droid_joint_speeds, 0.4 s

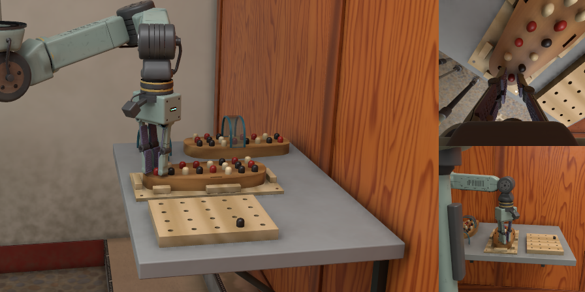R joints -33 105 81 124 73 89 44, 557 -203 56, 0 0 -100, 69 -72 0, 19. Torso joints 585. Camera 483 -1427 465, 15 95 -29, 99 -15 3

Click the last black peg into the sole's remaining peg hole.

[0.27, 0.07, -0.01, -0.34, -0.07, 0.07, 0.02, 0.80, 0.000]
